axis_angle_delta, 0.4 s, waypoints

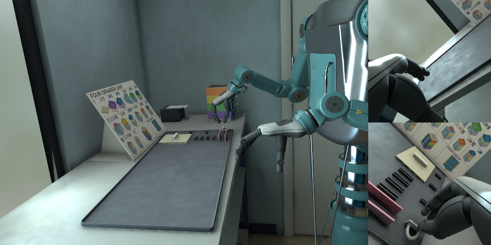R 439 -315 865, 1 0 -100, 98 -19 1, 9, tips 15 35 124, 21 59 125, 4 59 125. L 388 243 883, 42 0 -91, -91 0 -42, 96, tips 15 12 123, 21 -106 124, 4 -106 125. Base. Camera 532 989 1184, 6 -97 -23, -99 -3 -9

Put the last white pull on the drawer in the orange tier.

right position: -0.4 -0.3 -2.8; rotation: -0.17 0.69 0.70 0.7; thumb: 0.0 0.0 0.0; index: 0.0 0.0 0.0; middle: 0.0 0.0 0.0
left position: 0.0 0.0 0.0
base: 0.0 0.0 0.0
